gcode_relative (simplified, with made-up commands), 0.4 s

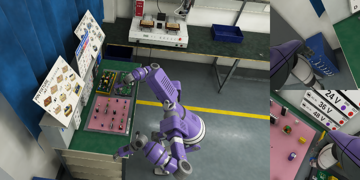R 543 -282 87, 0 0 -100, 100 -4 0, 3, tips 15 38 124, 24 55 125, 6 56 125, -10 41 58. L 420 380 197, 0 0 -100, -97 -26 0, 96, tips 15 12 123, 21 -106 124, 4 -106 125, -13 -107 122. Base. Camera 373 950 1480, 1 -68 -73, -100 -7 6

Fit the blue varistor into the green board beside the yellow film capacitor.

T1 G91 G1 X-1.7 Y-61.6 Z-16.1 A0.0 B0.0 C0.0 S0.0
